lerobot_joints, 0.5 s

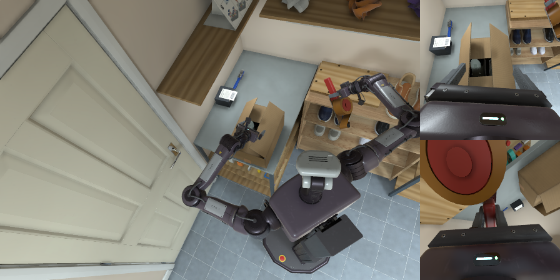R joints 53 93 -68 78 -43 35 83, 493 -553 1026, 54 39 -74, -19 92 35, 22. L joints 83 38 -76 111 -56 -14 -87, 526 -42 1143, 41 -59 -69, -87 -49 -10, 110. Torso joints 814. Base. Camera -69 231 2394, 47 -3 -88, -47 -85 -23
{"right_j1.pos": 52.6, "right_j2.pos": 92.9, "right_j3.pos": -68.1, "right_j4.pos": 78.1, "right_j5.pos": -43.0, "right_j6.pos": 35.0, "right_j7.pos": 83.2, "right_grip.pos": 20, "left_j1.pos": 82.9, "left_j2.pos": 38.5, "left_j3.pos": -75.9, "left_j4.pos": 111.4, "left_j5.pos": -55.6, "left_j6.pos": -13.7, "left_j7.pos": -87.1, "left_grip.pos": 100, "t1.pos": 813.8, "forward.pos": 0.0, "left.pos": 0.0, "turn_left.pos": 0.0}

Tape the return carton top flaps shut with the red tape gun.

{"right_j1.pos": 54.7, "right_j2.pos": 75.1, "right_j3.pos": -66.6, "right_j4.pos": 65.1, "right_j5.pos": -26.5, "right_j6.pos": 38.4, "right_j7.pos": 89.4, "right_grip.pos": 0, "left_j1.pos": 82.5, "left_j2.pos": 38.8, "left_j3.pos": -75.4, "left_j4.pos": 110.0, "left_j5.pos": -56.5, "left_j6.pos": -13.2, "left_j7.pos": -83.7, "left_grip.pos": 100, "t1.pos": 814.2, "forward.pos": 0.0, "left.pos": 0.0, "turn_left.pos": 0.0}
